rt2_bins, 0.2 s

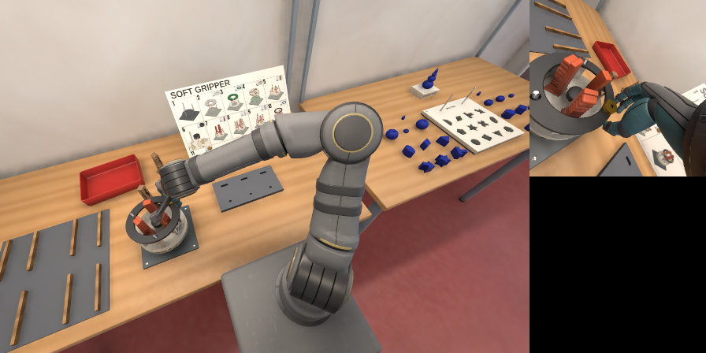R 391 247 130, 0 0 -100, 90 43 0, 30, tips 14 21 105, 22 67 106, 5 60 106. Base. Camera 8 133 662, 55 -23 -80, -38 -93 0

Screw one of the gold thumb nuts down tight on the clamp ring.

0 141 138 128 128 128 128 179 128 128 128 128 126 128 128 128 128 128 128 128
